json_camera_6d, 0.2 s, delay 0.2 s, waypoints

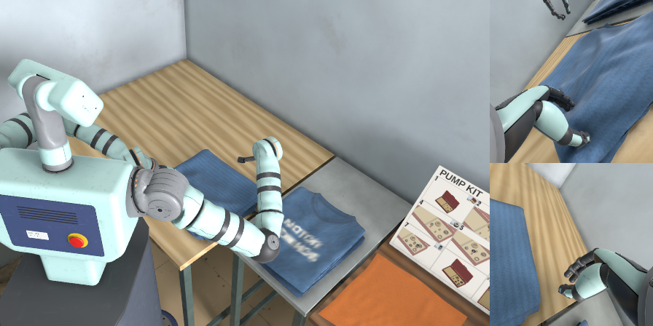R 60 16 1504, -4 69 72, 14 -71 69, 14, tips 12 26 105, 17 53 105, 3 52 105. L -267 85 1547, -4 71 70, -79 41 -45, 52, tips 13 -7 104, 18 -72 105, 3 -72 105. Base. Camera 1174, 5 -72 -69
{"right": {"position": [0.060, 0.016, 1.504], "rotation": [-0.989, -0.134, 0.068, 0.143, -0.709, 0.690], "gripper": 0.014, "thumb": [0.012, 0.026, 0.105], "index": [0.017, 0.053, 0.105], "middle": [0.003, 0.052, 0.105]}, "left": {"position": [-0.267, 0.085, 1.547], "rotation": [0.608, 0.572, -0.550, -0.793, 0.407, -0.453], "gripper": 0.052, "thumb": [0.013, -0.007, 0.104], "index": [0.018, -0.072, 0.105], "middle": [0.003, -0.072, 0.105]}, "base": [0.000, 0.000, 0.000]}

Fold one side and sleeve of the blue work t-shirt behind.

{"right": {"position": [0.060, 0.016, 1.504], "rotation": [-0.990, -0.128, 0.064, 0.137, -0.708, 0.692], "gripper": 0.014, "thumb": [0.013, 0.026, 0.105], "index": [0.018, 0.052, 0.105], "middle": [0.003, 0.053, 0.106]}, "left": {"position": [-0.267, 0.080, 1.537], "rotation": [0.625, 0.563, -0.540, -0.779, 0.420, -0.465], "gripper": 0.028, "thumb": [0.014, -0.027, 0.101], "index": [0.018, -0.059, 0.104], "middle": [0.003, -0.065, 0.104]}, "base": [0.000, 0.000, 0.000]}
